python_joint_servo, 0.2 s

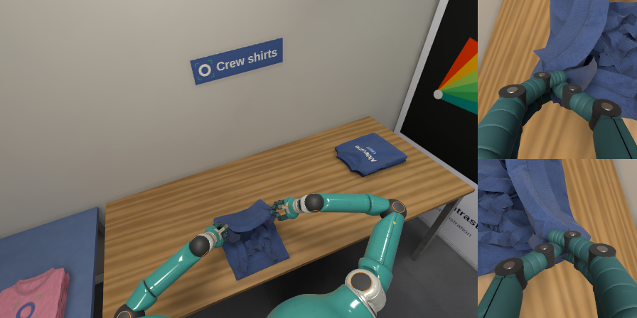R joints 100 84 -49 128 80 -60 83, 531 -123 198, 57 46 -68, 82 -25 51, 0, tips 0 0 144, 12 -3 145, -12 9 149. L joints 104 83 -53 128 -101 60 -96, 534 116 200, 56 -46 -69, -82 -25 -51, 0, tips 0 3 145, 12 2 146, -12 -9 149. Torso joints 362. Base. Camera -124 170 1185, 72 -18 -67, -34 -93 -11
right.servo_j([1.751, 1.470, -0.859, 2.242, 1.391, -1.046, 1.442])
right.gripper.move(0.000)
right.move_thumb(0.000, 0.000, 0.144)
right.move_index(0.012, -0.003, 0.145)
right.move_middle(-0.012, 0.009, 0.149)
left.servo_j([1.812, 1.456, -0.921, 2.232, -1.755, 1.041, -1.682])
left.gripper.move(0.000)
left.move_thumb(0.000, 0.003, 0.145)
left.move_index(0.012, 0.002, 0.146)
left.move_middle(-0.012, -0.009, 0.149)
torso.move(0.362)
base.move(0.000, 0.000, 0.000)

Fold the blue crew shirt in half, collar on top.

right.servo_j([1.759, 1.455, -0.864, 2.196, 1.514, -1.081, 1.362])
right.move_thumb(0.000, 0.014, 0.137)
right.move_index(0.012, -0.012, 0.140)
right.move_middle(-0.012, -0.008, 0.141)
left.servo_j([1.822, 1.442, -0.929, 2.187, -1.629, 1.075, -1.774])
left.move_thumb(0.000, -0.012, 0.137)
left.move_index(0.012, 0.012, 0.140)
left.move_middle(-0.012, 0.010, 0.141)
